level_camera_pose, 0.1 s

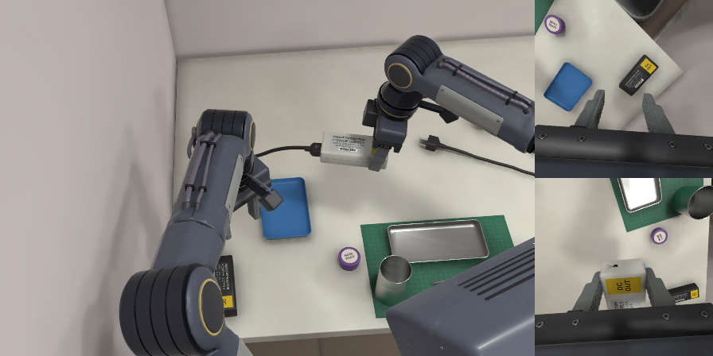R 163 931 748, -15 99 3, -17 1 -99, 52. L -81 931 604, 2 100 -1, -77 0 -64, 50. Camera 1165, -3 80 60, 100 4 0
R541733437485599503483501401052 L480733401502600499423500436050

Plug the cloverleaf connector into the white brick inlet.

R540722435484599503485500401042 L475730395500600500418500443050
